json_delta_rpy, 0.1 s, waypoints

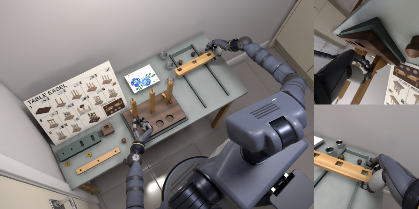R 529 -464 86, 9 40 -91, 97 -23 0, 42, tips 15 18 124, 22 74 126, 4 74 126, -13 69 121, -28 69 109. L 502 87 102, 93 -36 3, 29 80 53, 11, tips 14 -33 124, 24 -60 126, 7 -57 126, -10 -43 56, -22 -42 51. Base. Camera 105 339 1405, 28 -27 -92, -67 -74 1

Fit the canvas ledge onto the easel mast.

{"right": {"position": {"x": -3.7, "y": 59.7, "z": 65.5}, "rotation": {"roll": 3.4, "pitch": 0.0, "yaw": -2.5}, "grip": 0.29, "thumb": {"thumb_x": 2.1, "thumb_y": 39.1, "thumb_z": -13.0}, "index": {"index_x": -2.0, "index_y": -23.1, "index_z": -7.0}, "middle": {"middle_x": 0.2, "middle_y": -14.3, "middle_z": -4.5}, "ring": {"ring_x": 0.1, "ring_y": -2.2, "ring_z": 0.1}, "little": {"little_x": 0.1, "little_y": -0.1, "little_z": 0.0}}, "left": {"position": {"x": -14.4, "y": 5.6, "z": 0.0}, "grip": 0.28, "thumb": {"thumb_x": 0.0, "thumb_y": 7.0, "thumb_z": 0.0}, "index": {"index_x": -0.4, "index_y": -8.0, "index_z": -0.5}, "middle": {"middle_x": 0.0, "middle_y": -10.5, "middle_z": 0.0}, "ring": {"ring_x": 0.0, "ring_y": 1.7, "ring_z": 5.2}, "little": {"little_x": 0.5, "little_y": 1.6, "little_z": 4.6}}}
